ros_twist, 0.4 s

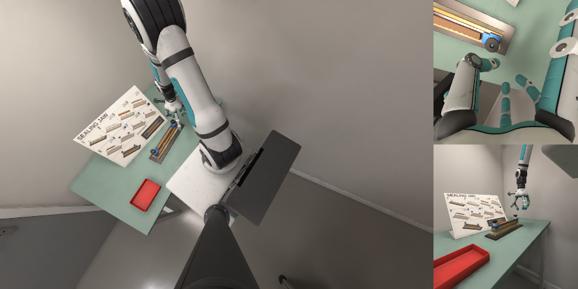R 474 -130 144, 0 0 -100, -38 -92 0, 42, tips 0 -30 146, 113 -37 129, 17 23 146, -17 23 146, -113 -37 129. Base. Camera -25 141 927, 21 -29 -93, -81 -59 0

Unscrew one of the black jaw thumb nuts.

twist: {linear: {x: 0.034, y: 0.076, z: -0.014}, angular: {x: 0.00, y: 0.00, z: -1.75}}
gripper: {position: 0.013}
thumb: {thumb_x: 0.000, thumb_y: 0.053, thumb_z: -0.023}
index: {index_x: -0.011, index_y: 0.003, index_z: 0.012}
middle: {middle_x: -0.019, middle_y: -0.029, middle_z: -0.018}
ring: {ring_x: 0.019, ring_y: -0.029, ring_z: -0.018}
little: {little_x: 0.011, little_y: 0.003, little_z: 0.012}
cmd_vel: {linear: {x: 0.000, y: 0.000}, angular: {z: 0.000}}
